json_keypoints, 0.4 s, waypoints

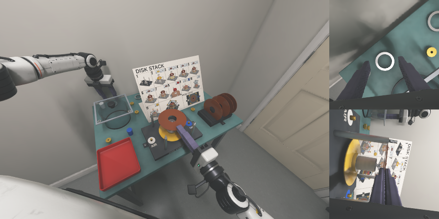R 428 27 980, 74 67 0, 1 0 100, 1. L 597 496 922, 18 4 -98, 21 -98 0, 65. Base. Head 15 45. Camera 149 21 1367, 69 18 -71, 25 -97 0
{"right": {"points": [339.3, -53.8, 980.3, 428.2, 26.8, 969.5, 428.3, 26.7, 990.6]}, "left": {"points": [575.1, 491.2, 1039.7, 605.7, 454.4, 921.7, 587.9, 537.8, 921.9]}, "base": [0.0, 0.0, 0.000], "head": [0.255, 0.783]}

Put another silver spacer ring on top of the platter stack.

{"right": {"points": [339.2, -53.7, 980.1, 428.2, 26.9, 970.0, 428.2, 26.8, 990.2]}, "left": {"points": [574.6, 490.8, 1025.3, 605.9, 454.3, 907.4, 588.1, 537.6, 907.6]}}
